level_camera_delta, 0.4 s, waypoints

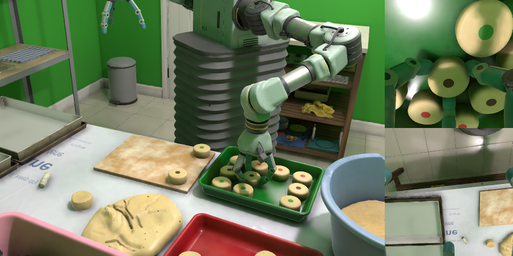R -249 315 1411, 0 100 0, 51 0 -86, 142, tips 0 -82 147, 71 41 147, -71 41 147. L 174 624 941, 0 100 0, -83 0 -56, 45, tips 0 30 146, 27 -14 146, -27 -15 146. Base. Camera 649, 1 45 89, 100 -2 0

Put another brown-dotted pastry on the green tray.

R500500499500500500500 L490464509500506500506t500504500i502499500m498499500 B500500500
